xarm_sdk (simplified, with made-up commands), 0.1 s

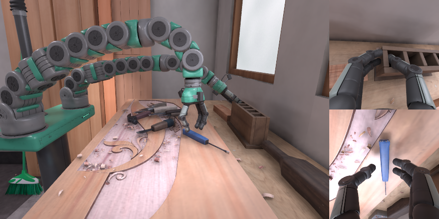R 802 -290 88, 4 -5 -100, 78 62 0, 38, tips 0 -28 145, 12 27 147, -12 27 146. L 1039 -12 119, 77 -21 -60, -9 -97 23, 9, tips 0 14 145, 12 -11 147, -12 -13 147. Camera 756 -955 333, -9 96 -26, 100 9 -1
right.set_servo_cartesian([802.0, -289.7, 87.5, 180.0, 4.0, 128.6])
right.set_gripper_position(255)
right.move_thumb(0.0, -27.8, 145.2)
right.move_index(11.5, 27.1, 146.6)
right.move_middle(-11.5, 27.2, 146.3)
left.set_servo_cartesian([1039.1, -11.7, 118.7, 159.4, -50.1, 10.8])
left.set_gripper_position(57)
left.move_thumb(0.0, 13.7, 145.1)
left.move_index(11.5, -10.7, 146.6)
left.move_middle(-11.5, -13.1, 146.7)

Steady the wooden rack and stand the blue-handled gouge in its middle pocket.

right.set_servo_cartesian([804.1, -287.4, 69.5, 180.0, 4.0, 127.1])
right.set_gripper_position(219)
right.move_thumb(0.0, -23.8, 144.2)
right.move_index(11.5, 23.1, 145.6)
right.move_middle(-11.5, 23.2, 145.3)
left.set_servo_cartesian([1039.0, -12.2, 118.7, 159.2, -50.2, 10.8])
left.set_gripper_position(0)
left.move_thumb(0.0, 3.9, 141.0)
left.move_index(11.5, -2.7, 143.4)
left.move_middle(-11.5, -4.1, 143.6)
